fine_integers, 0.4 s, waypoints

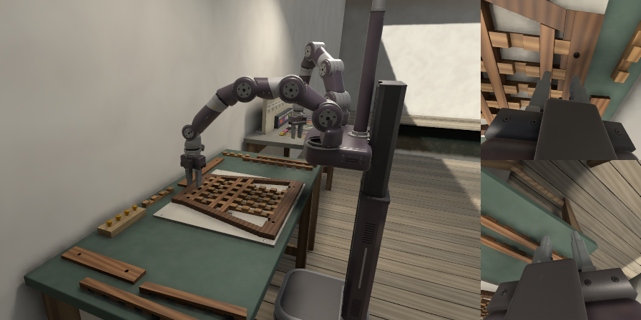R 284 -417 132, 0 0 -100, -70 -71 0, 34. L 556 299 69, 0 0 -100, 100 -7 0, 34. Base. Camera -51 1269 566, 36 -87 -33, -92 -38 1
28397,-41729,13204,29035,-11948,44,3416,55608,29892,6859,-23021,-21355,18,3406,0,0,0

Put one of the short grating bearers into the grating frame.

28132,-41898,13202,29020,-11976,-22,3416,55339,29741,7013,-23015,-21360,26,3406,1455,903,1
